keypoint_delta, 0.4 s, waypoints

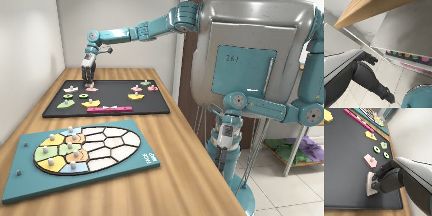R -353 353 1059, 0 100 0, -22 0 -97, 4, tips 15 37 125, 24 56 125, 6 56 126. L 250 500 662, 4 99 12, 31 -13 94, 96, tips 15 12 123, 21 -106 124, 4 -106 125. Base. Camera 1181, 2 42 91, 100 -6 0

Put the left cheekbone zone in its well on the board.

R503458463500500496499500506t501508498i499497499m500495498 L500500500 B500500500
